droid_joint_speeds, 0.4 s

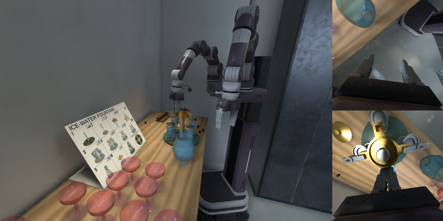R joints -39 44 25 67 0 43 18, 439 120 215, 1 1 -100, -36 93 1, 11. L joints 50 15 33 109 0 22 60, 269 436 242, 1 1 -100, -94 -34 -1, 73. Torso joints 846. Base. Camera 622 1030 507, -12 -95 -30, -99 12 1

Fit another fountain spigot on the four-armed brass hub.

[0.00, -0.01, 0.00, 0.01, -0.01, -0.01, 0.02, 0.64, 0.00, 0.00, 0.00, 0.00, 0.00, 0.00, 0.00, 0.22, 0.000, 0.000, 0.000, 0.000]
